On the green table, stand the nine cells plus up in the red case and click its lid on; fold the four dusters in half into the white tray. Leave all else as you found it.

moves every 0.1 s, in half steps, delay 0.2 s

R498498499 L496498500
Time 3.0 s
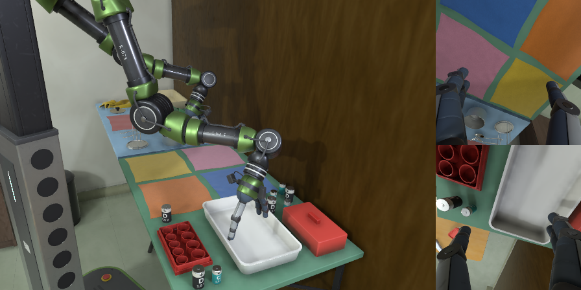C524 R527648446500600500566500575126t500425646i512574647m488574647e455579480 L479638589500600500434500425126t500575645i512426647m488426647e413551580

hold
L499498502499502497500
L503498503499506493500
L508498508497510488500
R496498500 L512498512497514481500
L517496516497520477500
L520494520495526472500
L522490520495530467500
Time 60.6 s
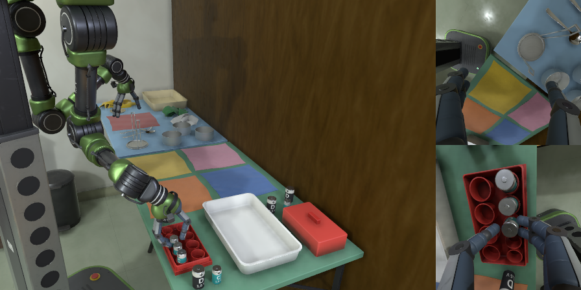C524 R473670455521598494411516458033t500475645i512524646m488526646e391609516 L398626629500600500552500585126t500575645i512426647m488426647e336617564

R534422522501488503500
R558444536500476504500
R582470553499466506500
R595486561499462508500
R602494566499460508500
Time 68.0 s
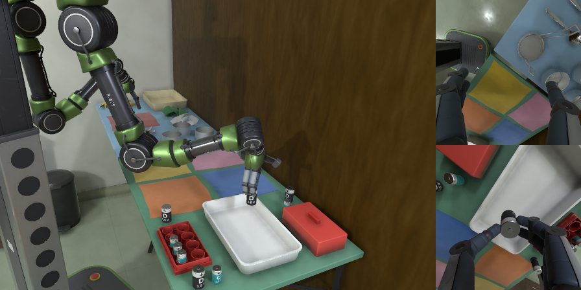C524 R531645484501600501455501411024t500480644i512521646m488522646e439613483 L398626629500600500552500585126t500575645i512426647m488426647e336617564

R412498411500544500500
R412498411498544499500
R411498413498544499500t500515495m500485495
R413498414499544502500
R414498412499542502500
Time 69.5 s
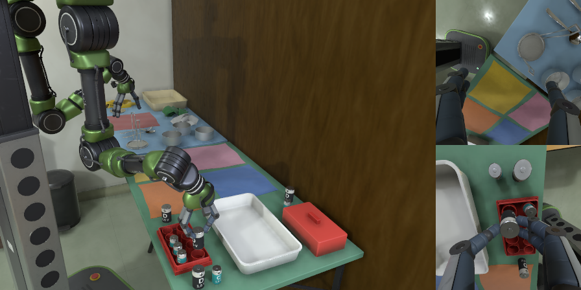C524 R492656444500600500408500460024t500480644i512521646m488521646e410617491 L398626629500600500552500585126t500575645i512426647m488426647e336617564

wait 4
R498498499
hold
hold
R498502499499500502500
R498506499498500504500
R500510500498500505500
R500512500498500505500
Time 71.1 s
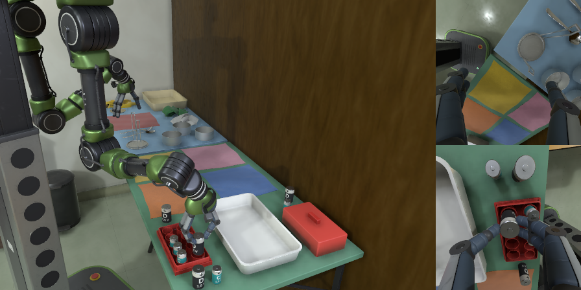C524 R492660444497600499408497460024t500480644i512520646m488521646e411617491 L398626629500600500552500585126t500575645i512426647m488426647e336617564

R497514501
R496512500
R496512498
R498512499
R498514499
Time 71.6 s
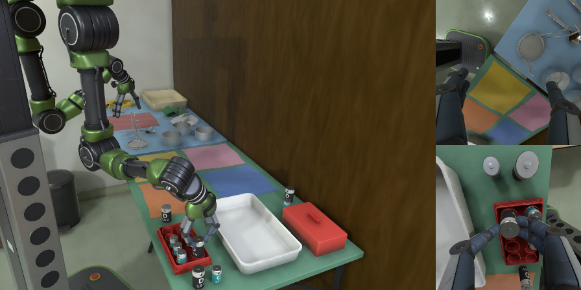C524 R492663445497600499409496460024t500480644i512520646m488521646e410617491 L398626629500600500552500585126t500575645i512426647m488426647e336617564

R498514499
R498512499
R498510499
R498508499
R498506499
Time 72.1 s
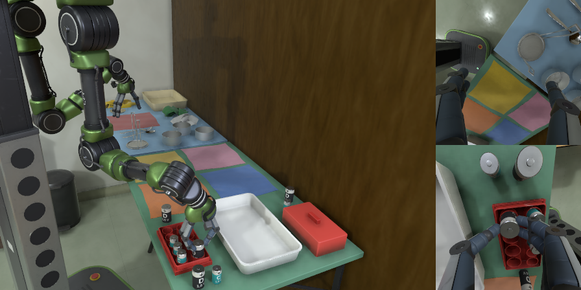C524 R492667445497600499408497460024t500480644i512520646m488521646e410617491 L398626629500600500552500585126t500575645i512426647m488426647e336617564

R498498499
hold
hold
hold
hold
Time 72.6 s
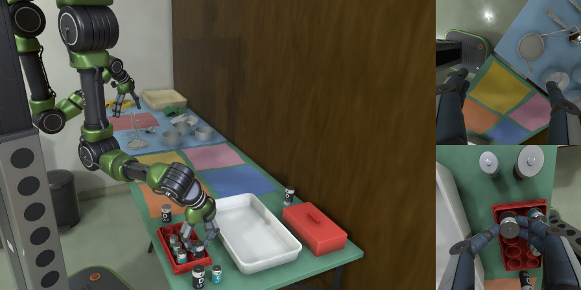C524 R492667445497600499408497460024t500479644i512520646m488521646e410617491 L398626629500600500552500585126t500575645i512426647m488426647e336617564

hold
Rt500512497i500488496m500488496
Rt500505499i500495499m500495499
Rt500499500i500501500m500501500
Rt500498500i500502500m500502500
Rt500497500i500503500m500503500
Ri500503500m500503500
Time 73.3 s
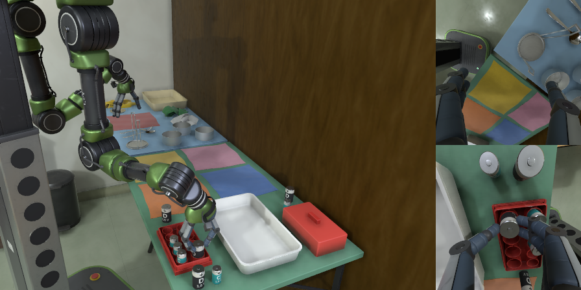C524 R492667445497600499408497460027t500478645i512522646m488522646e410617491 L398626629500600500552500585126t500575645i512426647m488426647e336617564

hold
Rt500498500i500502500
Rt500498500i500502500m500501500
Rt500497500
Rm500501500
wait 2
R498478499t500498500i500503500m500503500
R498458499
R499440493502506501500i500502500
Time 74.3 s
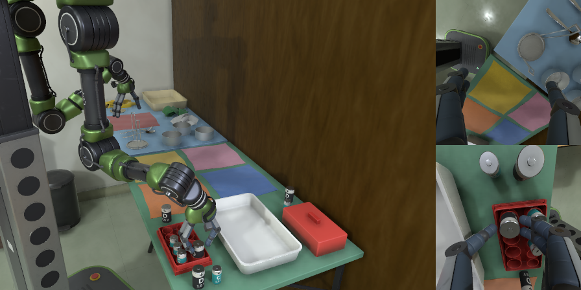C524 R492667445497600499408497460037t500472645i512526646m488527646e410617491 L398626629500600500552500585126t500575645i512426647m488426647e336617564

R498438484502514501500
R499452471500524500500
R500470461500534500500
R500486454501538498500
R501494452499542497500
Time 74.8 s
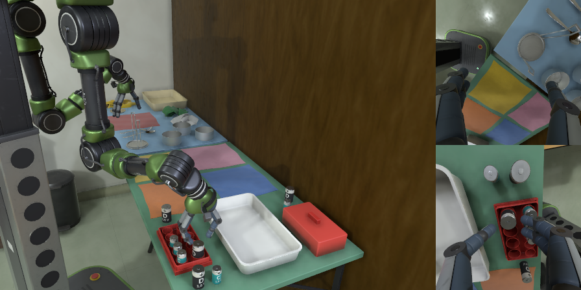C524 R493657442497600499405497468042t500471645i512529646m488529646e412617490 L398626629500600500552500585126t500575645i512426647m488426647e336617564

R501496452499542497500
R499498452499542497500
R499496452499542497500
R499498452499542497500
R501496452499542497500
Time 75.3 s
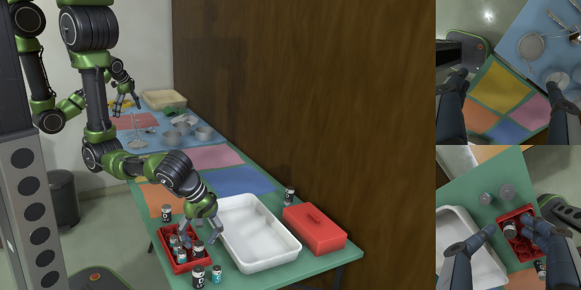C524 R493655432498600500400498497042t500471645i512529646m488529646e414617488 L398626629500600500552500585126t500575645i512426647m488426647e336617564

R500498454499542497500
R499504462498536499500
R499510471500530500500
R500512480500520500500
R499510487
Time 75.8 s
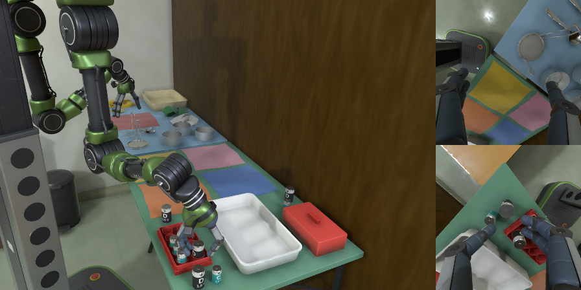C524 R493656423499600500403499525042t500471645i512529646m488529646e416617486 L398626629500600500552500585126t500575645i512426647m488426647e336617564

R498506490
hold
hold
hold
R497508501
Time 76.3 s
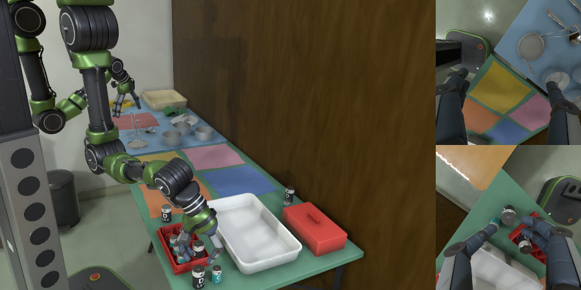C524 R494657421499600501405499532042t500471645i512529646m488529646e417617485 L398626629500600500552500585126t500575645i512426647m488426647e336617564

R497518501
R497532501498500499500
R498540499
R498542499
R498538499
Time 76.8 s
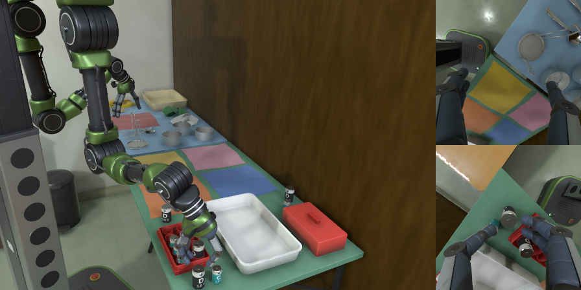C524 R493662421499600500405499532042t500470645i512529646m488529646e416617486 L398626629500600500552500585126t500575645i512426647m488426647e336617564

R498528499
R496520498
hold
R498504499501500498500
R498500499
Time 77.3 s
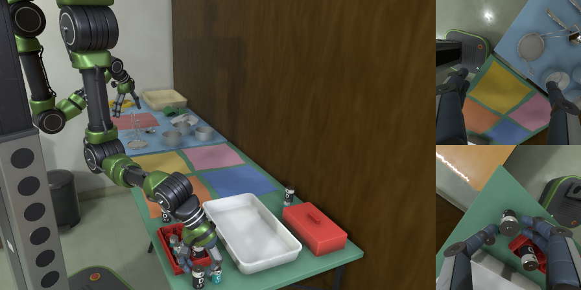C524 R493668421499600500405500532042t500470645i512529646m488529646e416617487 L398626629500600500552500585126t500575645i512426647m488426647e336617564

hold
hold
Rt500503500i500496500m500496500
Rt500510500i500489500m500489500
Rt500504500i500497500m500497500
Ri500498500m500498500
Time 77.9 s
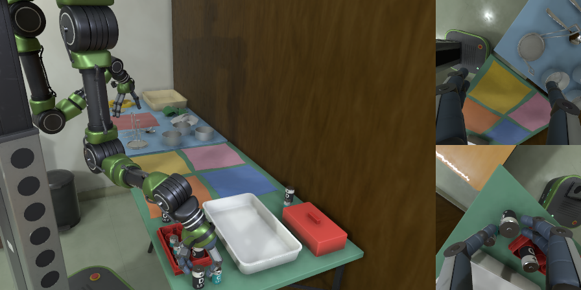C524 R493668421500600500405500532041t500471645i512528646m488529646e415617487 L398626629500600500552500585126t500575645i512426647m488426647e336617564

Rt500499500i500496500m500495500
Rm500495500
Rt500499500
Rt500505499i500497499m500497499
Rt500513496i500492497m500493497
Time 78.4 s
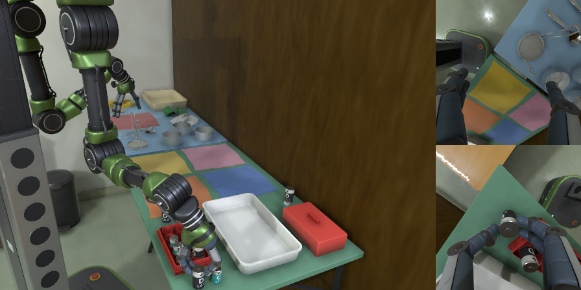C524 R493668421500600500405500532028t500475645i512520647m488521647e415617487 L398626629500600500552500585126t500575645i512426647m488426647e336617564

Rt500520493i500487495m500488495
Rm500487495
Ri500486495m500486496
Rm500486495
hold
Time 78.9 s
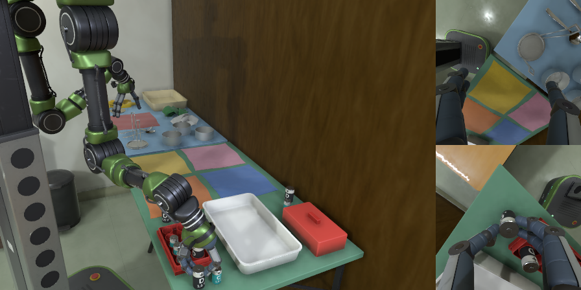C524 R493668421500600500405500532024t500478644i512519646m488520646e415617487 L398626629500600500552500585126t500575645i512426647m488426647e336617564

hold
R497478501
R497454501
R498420499
R497396501
R497392507500496500500
R495404517500490500500
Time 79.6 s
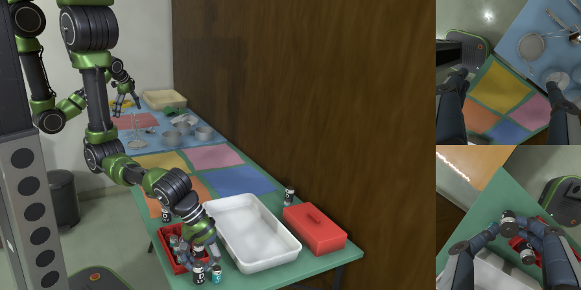C524 R493662421500600500405500532024t500478644i512519646m488520646e416617487 L398626629500600500552500585126t500575645i512426647m488426647e336617564

R491436535500478500500
R489464550500468500500
R486484562500460500500
R486492566500458500500
R486498568500458500500
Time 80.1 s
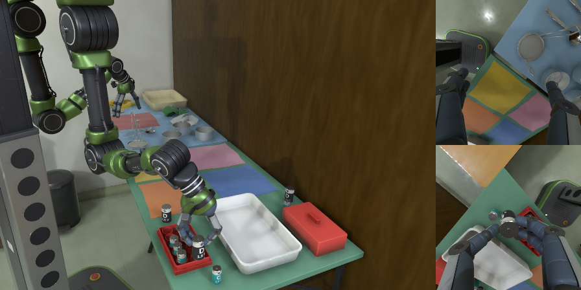C524 R492645427500600499402500519024t500478644i512519646m488520646e415617487 L398626629500600500552500585126t500575645i512426647m488426647e336617564

R486498568502458501500
R484500567502458501500
R486498568502456501500
R486498568500458500500
R486500568500458500500
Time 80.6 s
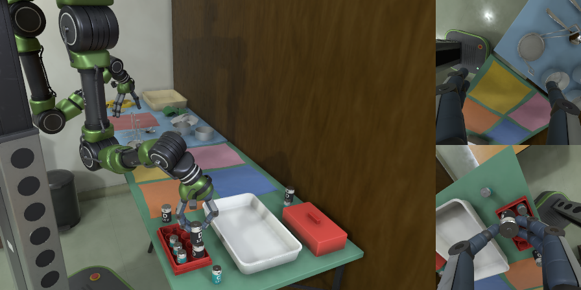C524 R490645439500600499400500492024t500478644i512519646m488520646e410617491 L398626629500600500552500585126t500575645i512426647m488426647e336617564

R487514560501462498500
R489530550503468499500
R490548533502478501500
R495556517
R495552507
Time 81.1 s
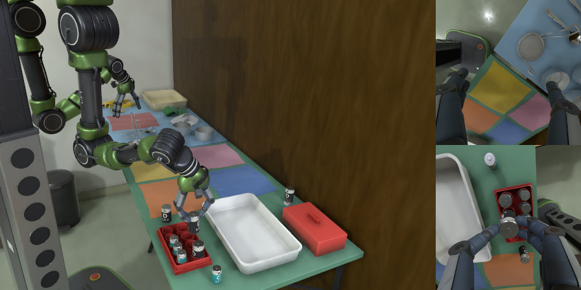C524 R488648453500600499407500463024t500478644i512519646m488520646e403616496 L398626629500600500552500585126t500575645i512426647m488426647e336617564

R497542501
R498526499
hold
hold
hold
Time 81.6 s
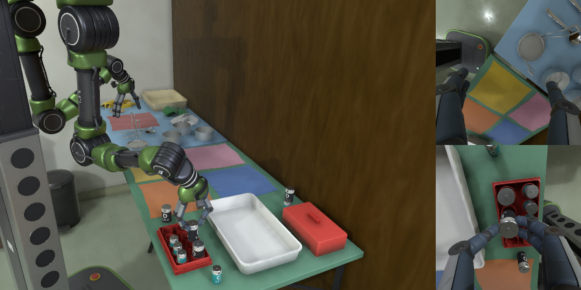C524 R487657455500600500408500460024t500478644i512519646m488520646e402615497 L398626629500600500552500585126t500575645i512426647m488426647e336617564

hold
R498500499
R498504499
R498508499497500501500
R496512498
R496514498
R498514499499500502500
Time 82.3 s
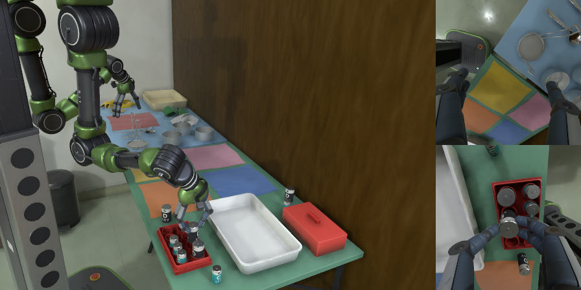C524 R487659455499600499408499460024t500478644i512519646m488520646e401615497 L398626629500600500552500585126t500575645i512426647m488426647e336617564

R498514499
R498512499
R498512499
R498512499
R498514499
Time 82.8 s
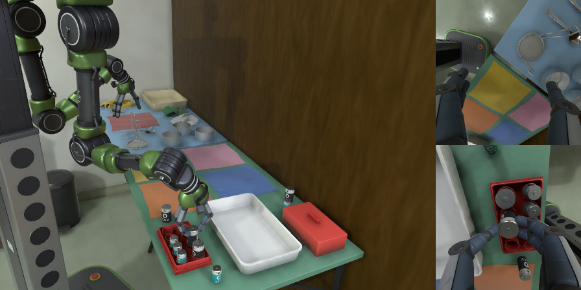C524 R487661455498600498408498460024t500478644i512519646m488520646e401615497 L398626629500600500552500585126t500575645i512426647m488426647e336617564

R497514501
R497514501
R498512499
R498512499
R498512499
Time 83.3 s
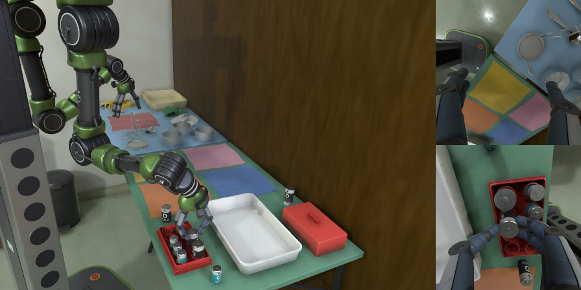C524 R487665455498600498408498460024t500478644i512519646m488520646e401615497 L398626629500600500552500585126t500575645i512426647m488426647e336617564

R498510499
R498508499
Ri500485494
R498504499
R498498499
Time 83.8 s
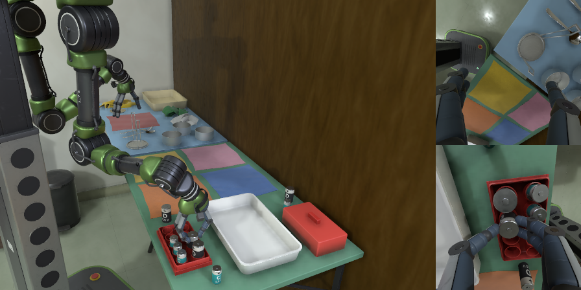C524 R487667455498600498408498460024t500478644i512519646m488520646e401615497 L398626629500600500552500585126t500575645i512426647m488426647e336617564

hold
hold
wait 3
Rt500509498i500492498m500492498
Rt500501500i500499500m500499500
Rt500499500i500501500m500501500
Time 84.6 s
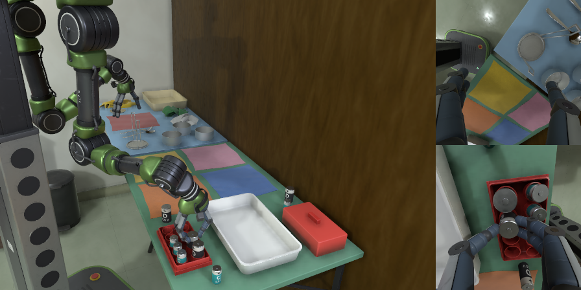C524 R487667455498600498408498460025t500478644i512519646m488520646e401615497 L398626629500600500552500585126t500575645i512426647m488426647e336617564

Rt500498500i500502500m500503500
Rt500497500i500503500m500503500
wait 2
Ri500503500m500503500
Rt500499500i500503500
Ri500503500
Rt500499501
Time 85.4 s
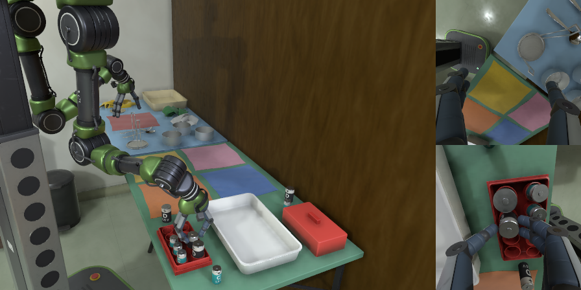C524 R487667455498600498408498460034t500474645i512524647m488525646e401615497 L398626629500600500552500585126t500575645i512426647m488426647e336617564

Rm500501500
hold
Rt500499500
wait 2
R498480499
R499460497
R506440487501502498500
R515434471
R530446446501504498500
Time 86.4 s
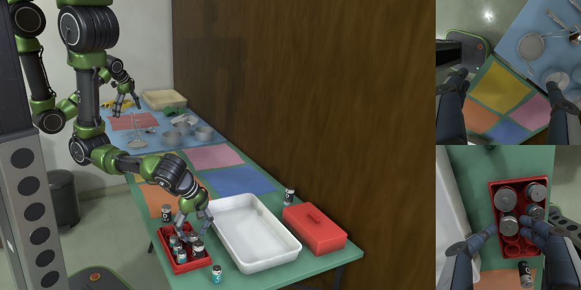C524 R487664455498600498409498460038t500472646i512527647m488527646e401615497 L398626629500600500552500585126t500575645i512426647m488426647e336617564

R544464423503506499500
R553482408503508499500
R558492401503508499500
R558496401501508498500
R554502406501508498500
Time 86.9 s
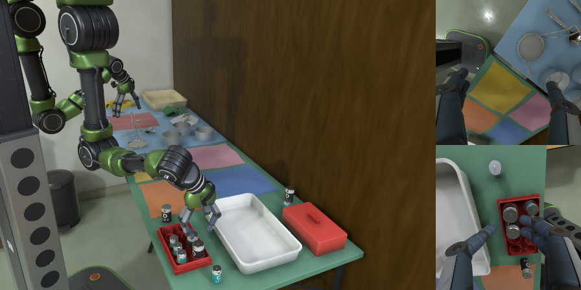C524 R494655444500600499407499463038t500472646i512527647m488527646e411617490 L398626629500600500552500585126t500575645i512426647m488426647e336617564

R542512424501508498500
R530522446
R516524468
R507522484
R501514492
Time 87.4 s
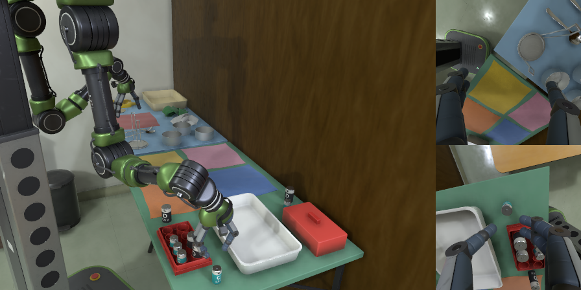C524 R505657426500600501405500468038t500472646i512527647m488527646e426615477 L398626629500600500552500585126t500575645i512426647m488426647e336617564

R499506497
hold
hold
R497508501
R497518501
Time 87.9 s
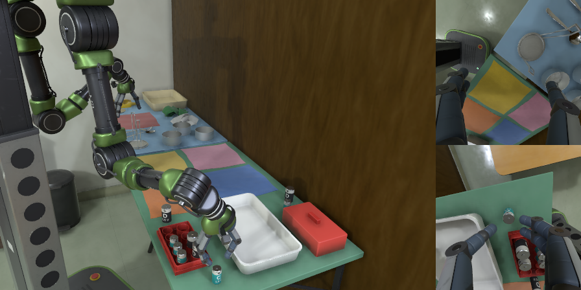C524 R506660424500600501405501468038t500472646i512527647m488527646e426615477 L398626629500600500552500585126t500575645i512426647m488426647e336617564

R497534501
R498544499497500501500
R498546499
R500540500
R497530501
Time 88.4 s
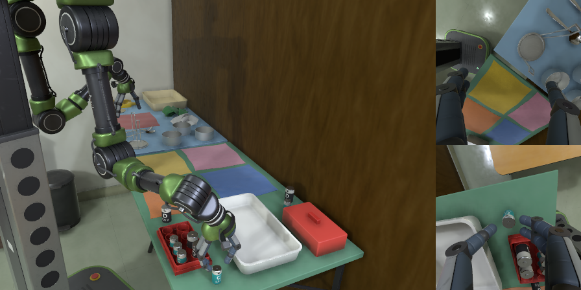C524 R506666424500600500405500468038t500472646i512527647m488527646e426616477 L398626629500600500552500585126t500575645i512426647m488426647e336617564

R497520501
hold
R498504499
hold
hold
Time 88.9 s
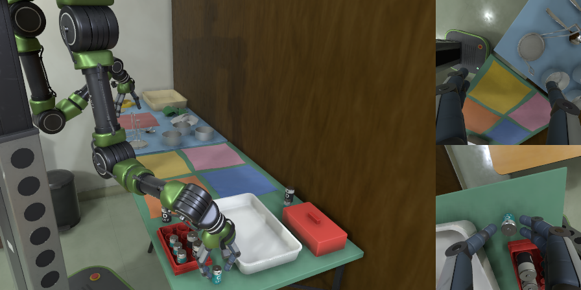C524 R506671425500600499405499468038t500472646i512527647m488527646e426616477 L398626629500600500552500585126t500575645i512426647m488426647e336617564

hold
Rt500508500i500491500m500492500
Rt500512500i500488500m500488500
Rt500509500i500492500m500492500
Rt500505499i500496499m500496499
Rt500510496i500492497m500492497
Rt500512495i500491497m500491497
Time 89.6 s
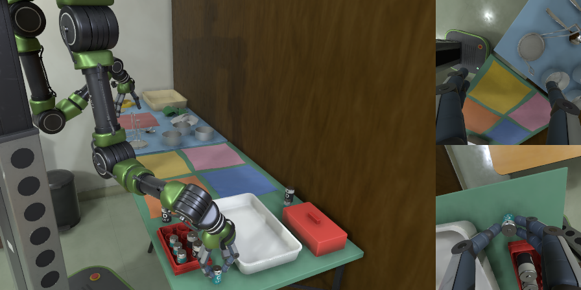C524 R506671425500600499405500468020t500481646i512518647m488518647e426616477 L398626629500600500552500585126t500575645i512426647m488426647e336617564

Ri500491497m500491497
Rm500490497
hold
hold
R498476499
R498452499
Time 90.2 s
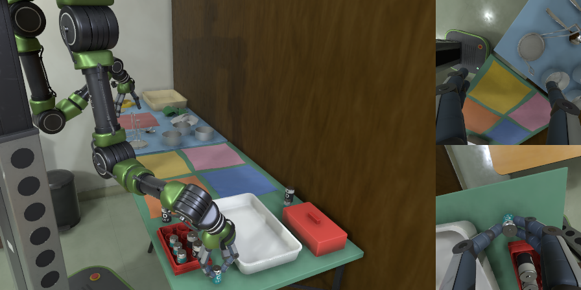C524 R506671425500600499405500468017t500483644i512516646m488517646e426616477 L398626629500600500552500585126t500575645i512426647m488426647e336617564

R498418499
R495396502
R486392511t500511496i500490497m500489497
R474404524t500513495i500489496m500488496
R453434547502498501500t500514494i500488495m500487495
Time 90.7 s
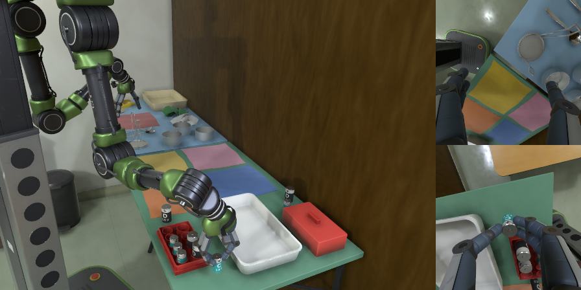C524 R506656425500600499405500468016t500483644i512516646m488517646e426615477 L398626629500600500552500585126t500575645i512426647m488426647e336617564

R434462567502496501500t500515494
R418482582502494501500m500487495
R411492590501494498500i500488496
R407496593501494498500
R407498593500494500500
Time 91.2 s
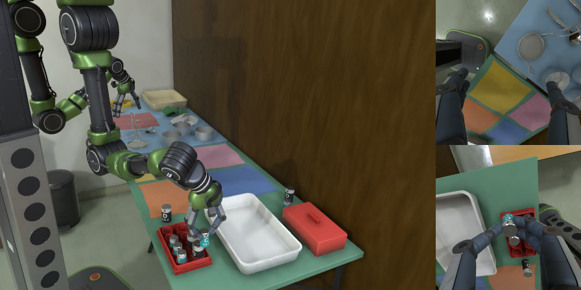C524 R493647438500600500406500466016t500483644i512516646m488517646e415617487 L398626629500600500552500585126t500575645i512426647m488426647e336617564

R408498591502494501500
R411502590502494501500
R422516579502494501500
R434532565
R456550542
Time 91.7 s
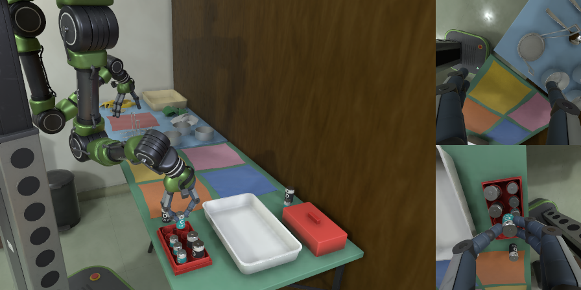C524 R476648455501600500407500462016t500483644i512516646m488517646e399614501 L398626629500600500552500585126t500575645i512426647m488426647e336617564

R474560524502498501500
R490556509
R497544501
R498526499
R498512499
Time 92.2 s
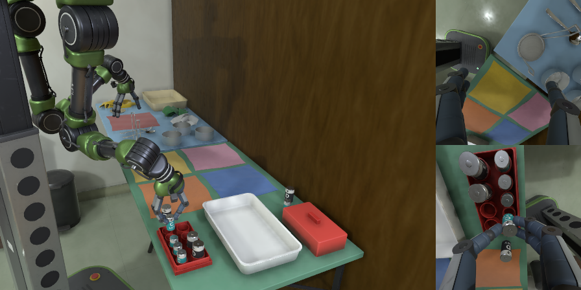C524 R469659463500600501408500460016t500483644i512516646m488517646e387610511 L398626629500600500552500585126t500575645i512426647m488426647e336617564

R498504499
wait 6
R501500498
hold
hold
R499498497t500514495m500486495
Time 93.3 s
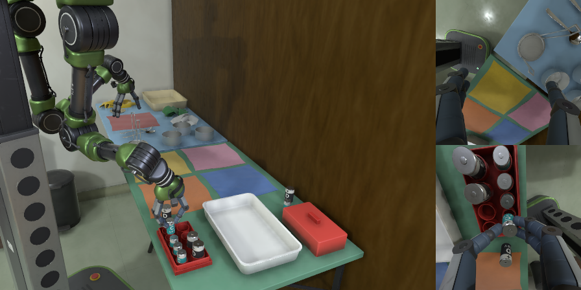C524 R469660463500600501408500460016t500483644i512516646m488517646e387610510 L398626629500600500552500585126t500575645i512426647m488426647e336617564

hold
hold
R498502499499500502500
R498506499498500504500
R500512500497500507500
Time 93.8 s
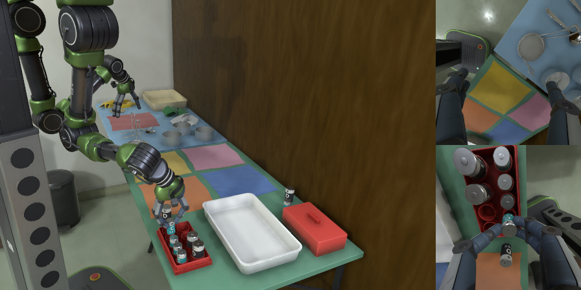C524 R470660462500600500408500460016t500483645i512515646m488516646e387610510 L398626629500600500552500585126t500575645i512426647m488426647e336617564

R500514500494500508500
R501514498
R498514499
R498514499499500502500
R498514499
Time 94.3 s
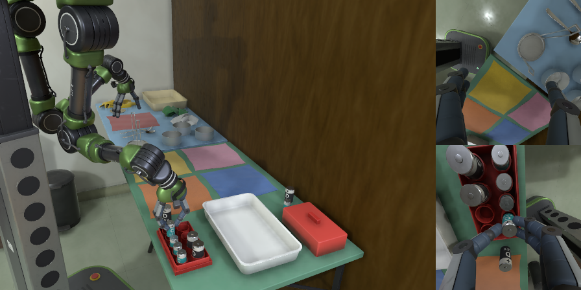C524 R470663462496600498408495460016t500483645i512515646m488516646e387610508 L398626629500600500552500585126t500575645i512426647m488426647e336617564

R498514499
R499514497
R498514499
R498514499
R498514499
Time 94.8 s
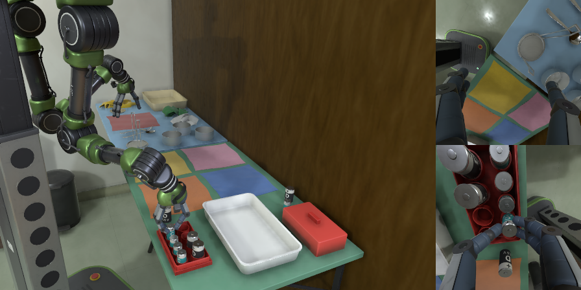C524 R470666462495600498408494460016t500483645i512515646m488516646e387610508 L398626629500600500552500585126t500575645i512426647m488426647e336617564

R498514499
R500514500
R501512498
R501510498
R499508497
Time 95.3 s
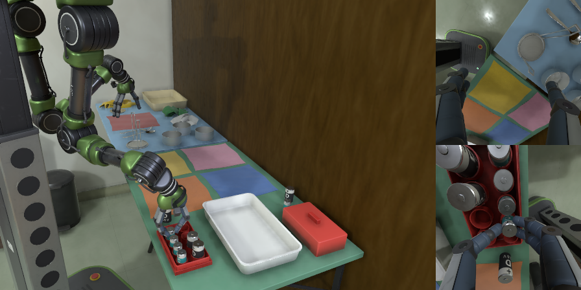C524 R470669463495600498408494460016t500483645i512515646m488516646e387610508 L398626629500600500552500585126t500575645i512426647m488426647e336617564

R498506499
R498504499
hold
R498500499
hold
hold
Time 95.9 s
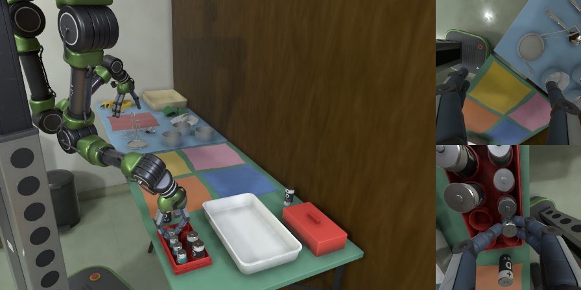C524 R470670462495600498408494460016t500483644i512515646m488516646e387610508 L398626629500600500552500585126t500575645i512426647m488426647e336617564

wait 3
Rt500509497i500492497m500491496
Rt500502499i500498499m500498499
Rt500499500i500501500m500501500
Rt500498500i500502500m500502500
Rt500497500i500503500m500503500
Rt500495500i500506500m500506500
R501498498t500494500i500507500m500506500
Ri500505500m500504500
hold
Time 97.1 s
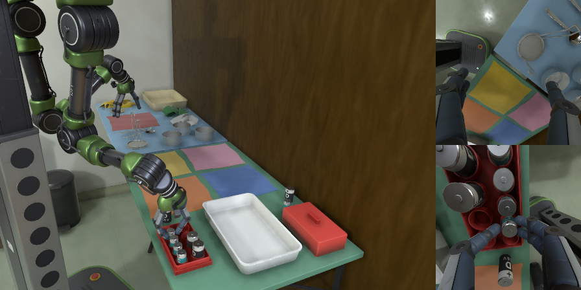C524 R470670463495600498408494460028t500477645i512522646m488523646e387610508 L398626629500600500552500585126t500575645i512426647m488426647e336617564

hold
Rt500500501
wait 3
R496478498t500498500i500502500m500502500
R498456499
R505430502
R518418510
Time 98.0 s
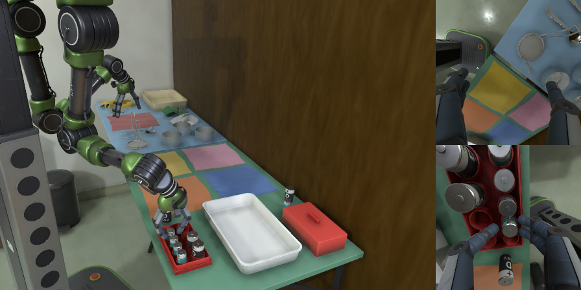C524 R470670462495600498408494460033t500474646i512524646m488525646e387610508 L398626629500600500552500585126t500575645i512426647m488426647e336617564

R545430522
R573454534501498498500
R596476544
R608490552503498499500
R614496554
